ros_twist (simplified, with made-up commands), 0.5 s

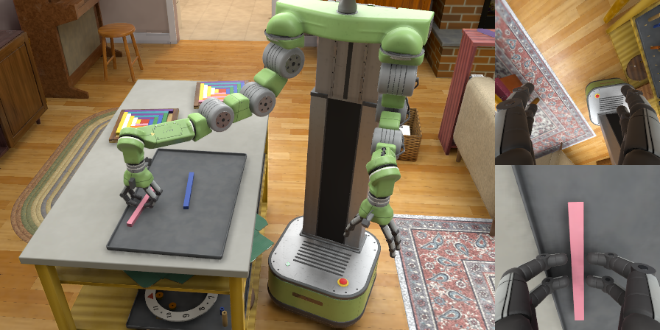R 598 -491 811, 0 0 -100, -20 98 0, 25, tips 18 -21 131, 18 20 131, -18 20 130, -18 -20 131. L 473 256 833, 0 1 -100, -19 -98 -1, 126, tips 18 74 147, 18 -74 147, -18 -74 147, -18 74 147. Base. Camera 1587 399 1848, -74 -37 -57, -43 90 -2

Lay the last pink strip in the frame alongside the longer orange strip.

right_twist: {linear: {x: 0.000, y: 0.000, z: 0.000}, angular: {x: 0.00, y: 0.00, z: 0.00}}
right_gripper: {position: 0.013}
right_thumb: {thumb_x: 0.000, thumb_y: 0.011, thumb_z: 0.000}
right_index: {index_x: 0.000, index_y: -0.012, index_z: -0.001}
right_middle: {middle_x: 0.000, middle_y: -0.008, middle_z: 0.000}
right_ring: {ring_x: 0.000, ring_y: 0.011, ring_z: 0.000}
left_twist: {linear: {x: 0.000, y: 0.000, z: 0.000}, angular: {x: 0.00, y: 0.00, z: 0.00}}
left_gripper: {position: 0.126}
left_thumb: {thumb_x: 0.000, thumb_y: 0.000, thumb_z: 0.000}
left_index: {index_x: 0.000, index_y: 0.000, index_z: 0.000}
left_middle: {middle_x: 0.000, middle_y: 0.000, middle_z: 0.000}
left_ring: {ring_x: 0.000, ring_y: 0.000, ring_z: 0.000}
cmd_vel: {linear: {x: 0.000, y: 0.000}, angular: {z: 0.000}}
